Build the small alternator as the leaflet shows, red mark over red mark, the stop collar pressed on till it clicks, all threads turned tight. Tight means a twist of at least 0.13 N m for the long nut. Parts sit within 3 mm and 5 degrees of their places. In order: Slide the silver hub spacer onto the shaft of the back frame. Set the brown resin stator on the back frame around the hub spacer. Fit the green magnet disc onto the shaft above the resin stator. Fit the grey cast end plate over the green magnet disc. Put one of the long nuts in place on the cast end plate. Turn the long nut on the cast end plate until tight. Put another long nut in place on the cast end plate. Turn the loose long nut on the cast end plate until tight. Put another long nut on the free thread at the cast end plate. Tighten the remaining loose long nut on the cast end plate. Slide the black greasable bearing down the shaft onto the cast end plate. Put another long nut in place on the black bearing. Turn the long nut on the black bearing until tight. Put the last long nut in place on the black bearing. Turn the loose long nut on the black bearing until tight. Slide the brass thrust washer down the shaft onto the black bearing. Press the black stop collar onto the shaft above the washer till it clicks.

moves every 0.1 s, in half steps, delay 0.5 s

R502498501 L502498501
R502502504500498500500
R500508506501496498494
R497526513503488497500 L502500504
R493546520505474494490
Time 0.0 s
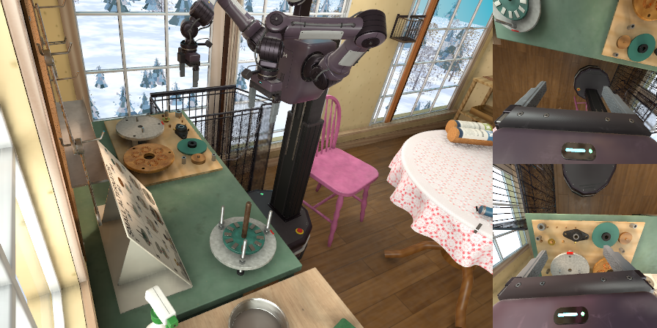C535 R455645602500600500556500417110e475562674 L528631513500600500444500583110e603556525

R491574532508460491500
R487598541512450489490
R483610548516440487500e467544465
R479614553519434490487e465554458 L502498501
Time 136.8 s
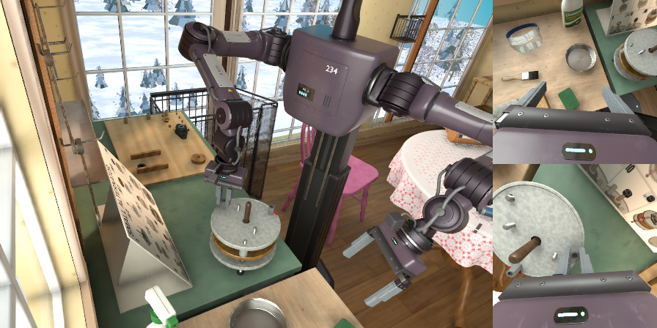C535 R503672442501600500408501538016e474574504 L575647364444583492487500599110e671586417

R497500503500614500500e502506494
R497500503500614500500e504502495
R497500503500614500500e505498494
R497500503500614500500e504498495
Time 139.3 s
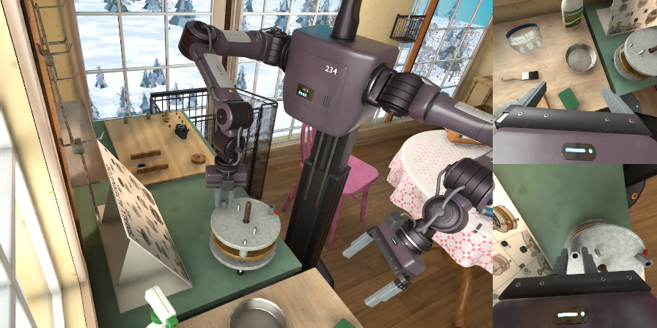C535 R503673441500600500596500529026e475572503 L575647364444583492487500599110e671586417

R500500503500386500500e517480489
R500498503500386500500
R499498504500386500500e507496495
R499498504498386499500e501502498
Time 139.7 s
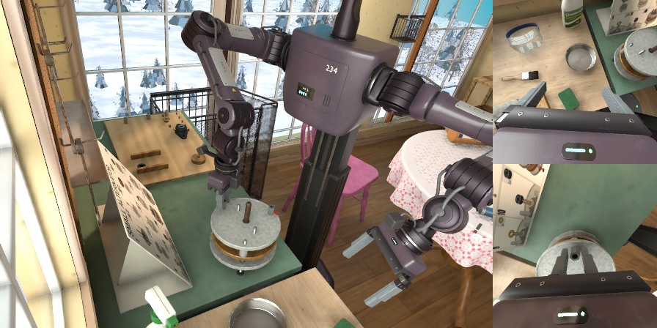C535 R503673441500600500539499592026e478565501 L575647364444583492487500599110e671586417

R500500503498386499500e503500497
R500498503500386500500e501504496
R502500504500384500500e500506497
R500500503500386500500e503502497
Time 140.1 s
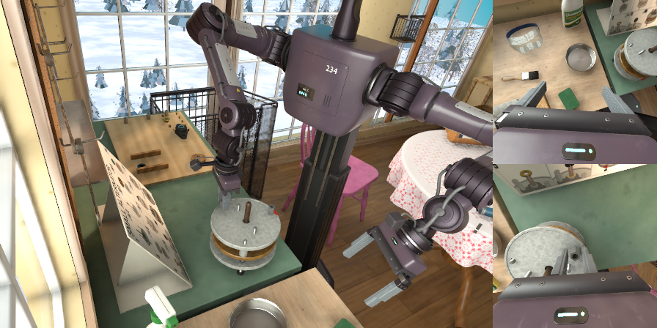C535 R503673441500600501454499589026e482560500 L575647364444583492487500599110e671586417

R499498502500386500500e503500497
R500498503500386500500e498506499
R499498504500386500500e498504499
R499500504500386500500e503500497
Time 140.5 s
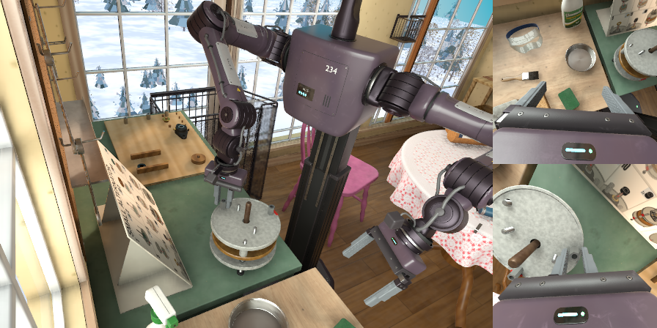C535 R503673441500600501403500522026e482559500 L575647364444583492487500599110e671586417

R500498503500384500500e503500497
R500498503500384500500
R500498503500394500474
R500500503500434500500
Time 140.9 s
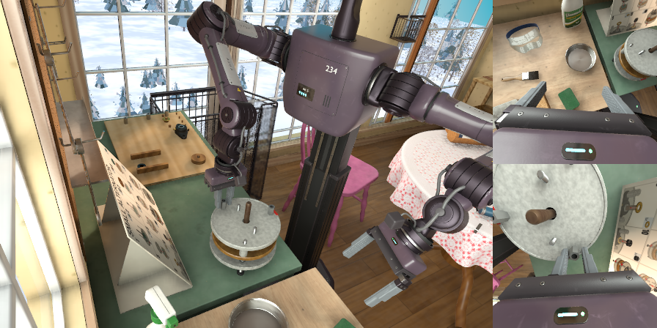C535 R503673441499600500420500440026e481560500 L575647364444583492487500599110e671586417

hold
R500498503
hold
hold
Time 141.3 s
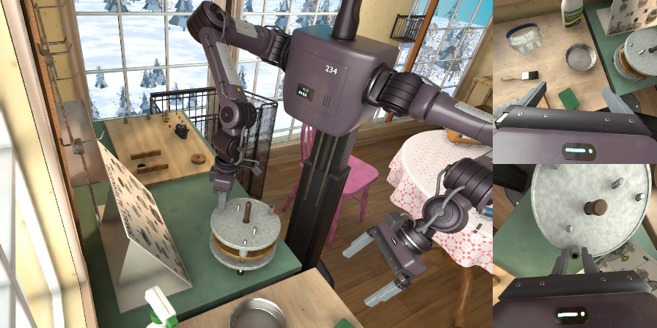C535 R502673441499600500495500400026e482558500 L575647364444583492487500599110e671586417

hold
hold
hold
hold
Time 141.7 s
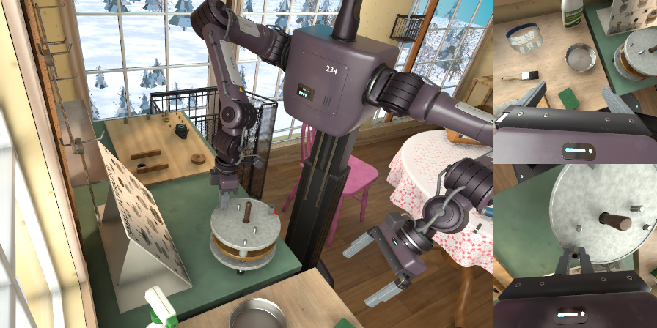C535 R503673441499600500524500403017e484556499 L575647364444583492487500599110e671586417

hold
R499496502
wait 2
R499496502498548499500
R499496502498596499500
R499496502500612500500
R499496502500614500500
R499496502497616500500
R499496502499616502500
R497496500500614500500
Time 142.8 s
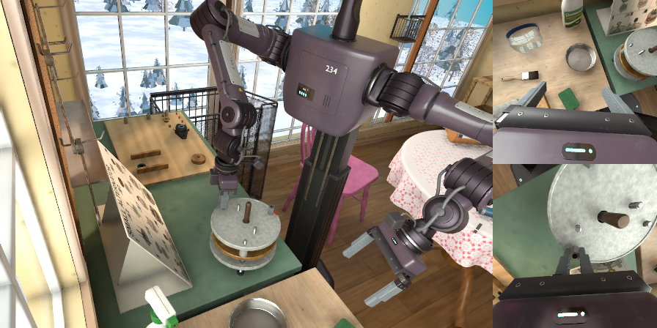C535 R503673441500600500510500400016e483558499 L575647364444583492487500599110e671586417

R497496500497614500500
R497496500499616502500
R497496500499616502500
R497496500499614502500e496520502
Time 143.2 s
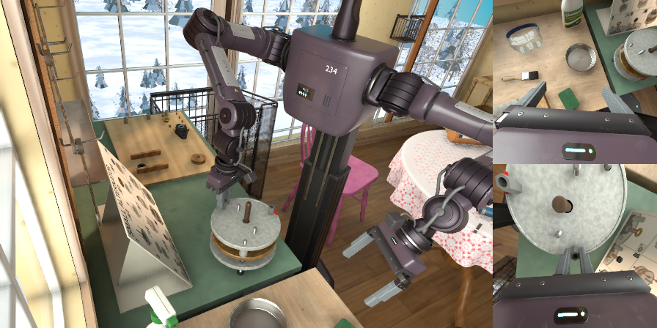C535 R503673442500600500431500428016e478565501 L575647364444583492487500599110e671586417

R497496500499614502500e503502497
R497496500499614502500
R497496500499614502500e503498497
R496496502499616502500e505492494
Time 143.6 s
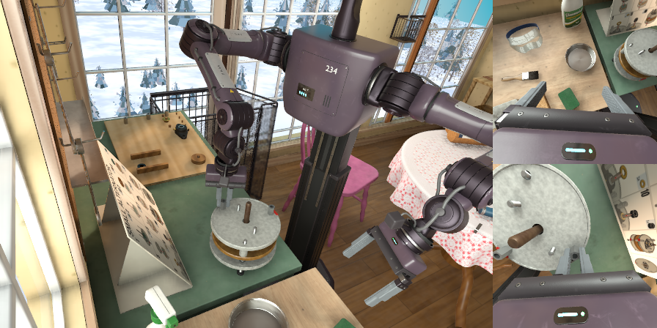C535 R503673442500600501400500507016e475573503 L575647364444583492487500599110e671586417

R496496502502616501500e504494495
R496496502502614501500e505498494
R496496502500614503500e502504494
R496496502502616501500e501504496
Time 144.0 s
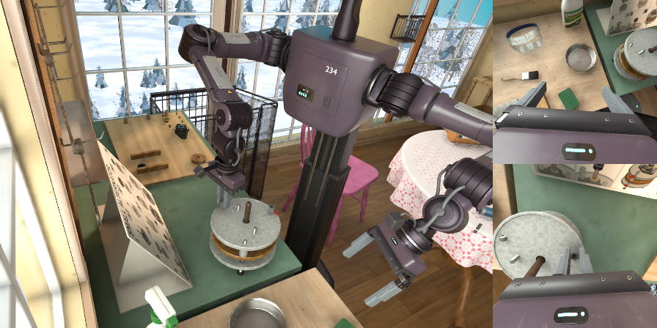C535 R503673442501600501441500581016e474576504 L575647364444583492487500599110e671586417

R497496503500616500500e504498495
R497496503502614501500e504498495
R497496503502614501500e504498495
R497496503500614500500e503498497
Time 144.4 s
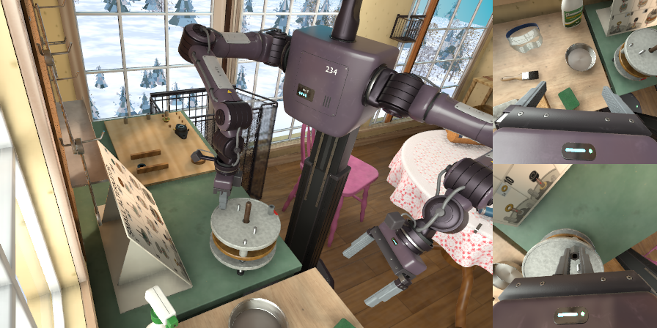C535 R503673441501600500524500597016e474575504 L575647364444583492487500599110e671587417

R497496503500606500510e504498495
R497496503500566500500
R497496503500524500500
hold
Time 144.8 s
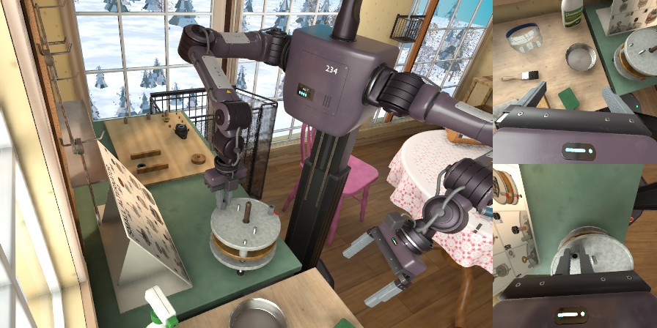C535 R503673441501600500590499544016e473576504 L575647364444583492487500599110e671586417

R502500504
hold
hold
hold
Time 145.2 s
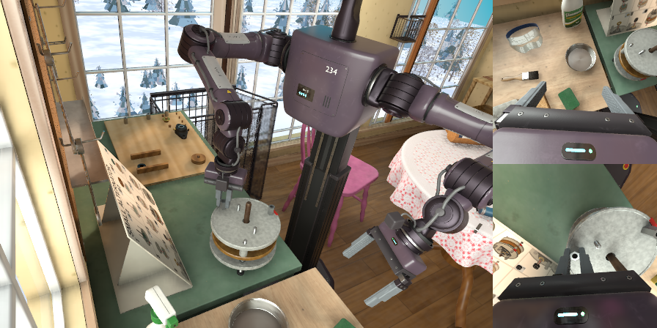C535 R503673441500600499597499474017e473576504 L575647364444583492487500599110e671586417

hold
hold
hold
R500498503500452500500
